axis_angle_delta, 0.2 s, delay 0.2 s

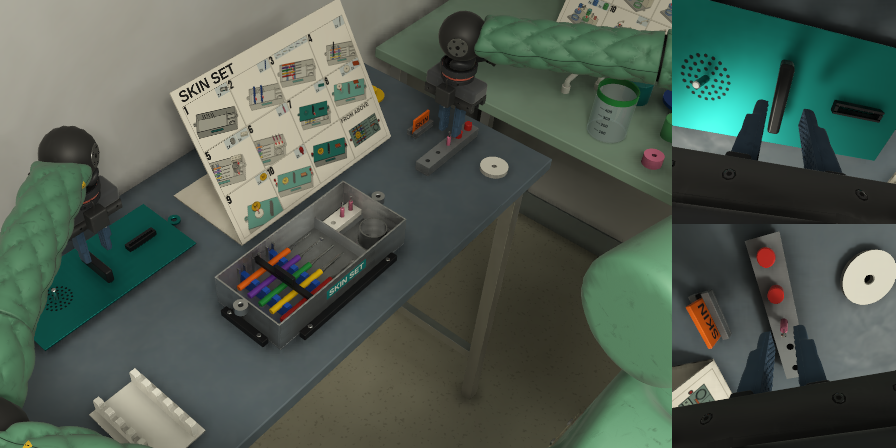R 822 -450 68, 0 0 -100, -98 -19 0, 20. L 939 257 65, 0 0 -100, 18 -98 0, 32. Camera -65 519 1099, 56 -43 -71, -60 -80 1

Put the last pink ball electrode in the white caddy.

right position: 0.1 -0.1 -2.5; rotation: -0.79 -0.35 -0.50 0.1
left position: 0.0 0.0 0.0
